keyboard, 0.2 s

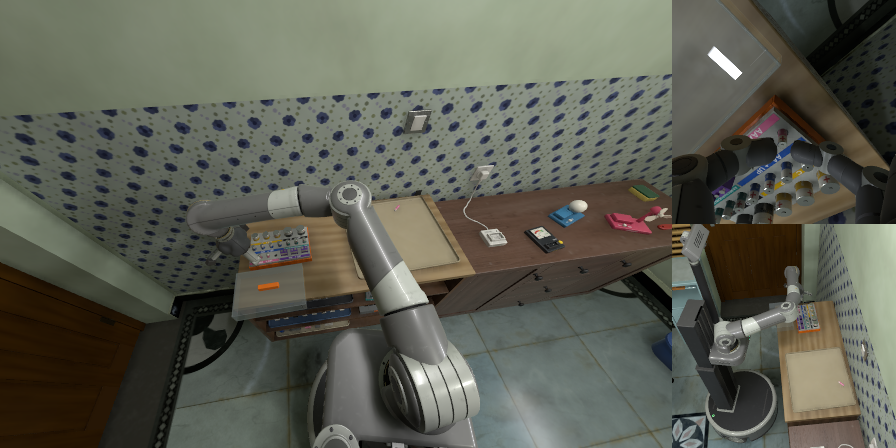R -325 737 436, 10 98 14, -80 0 60, 12, tips 0 -19 158, 30 121 161, 0 16 160, -30 123 158. Base. Camera 1652, 0 78 62, 100 0 0

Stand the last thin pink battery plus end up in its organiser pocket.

> d14 r15 w7 e4 index 0 1 0
